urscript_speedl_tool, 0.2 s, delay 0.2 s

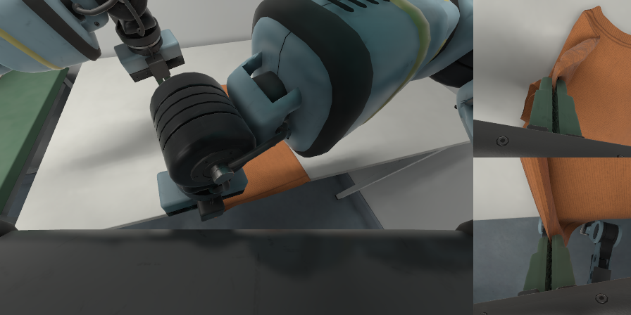R -61 311 74, -15 99 -5, 93 16 34, 3. L -173 271 352, -3 99 16, 86 -6 51, 3. Base. Head 0 60. Camera 1168, 0 87 50, 100 0 0

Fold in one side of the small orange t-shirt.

speedl(in_tool([0.001, -0.065, 0.019, -0.18, 0.03, -0.01]), a=5) # right
rq_move(249) # right
speedl(in_tool([-0.001, -0.124, 0.004, -0.11, -0.10, 0.60]), a=5) # left
rq_move(251) # left
set_base([0.000, 0.000, 0.00])
set_head([0.00, 0.00])
